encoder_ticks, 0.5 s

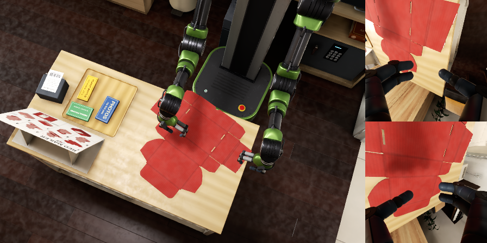R joints -10 33 75 -11 -100 -84, 687 -70 910, 13 51 -85, -12 86 49, 45, tips 0 -32 129, 12 30 130, -12 30 130. L joints 10 31 80 -9 -99 -100, 674 270 911, 17 -49 -85, 6 87 -49, 45, tips 0 31 129, 12 -30 130, -12 -30 130. Torso joints 613. Base. Camera 1132 163 2548, -29 -14 -95, -46 89 1
1936,2428,2906,1919,911,1089,45,0,-32,129,12,30,130,-12,30,130,2163,2397,2961,1950,917,915,45,0,31,129,12,-30,130,-12,-30,130,613,0,0,2048

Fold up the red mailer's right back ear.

1935,2428,2905,1919,911,1090,45,0,-32,130,12,31,131,-12,31,131,2163,2397,2960,1950,918,915,45,0,31,130,12,-31,130,-12,-31,130,613,-5,8,2018
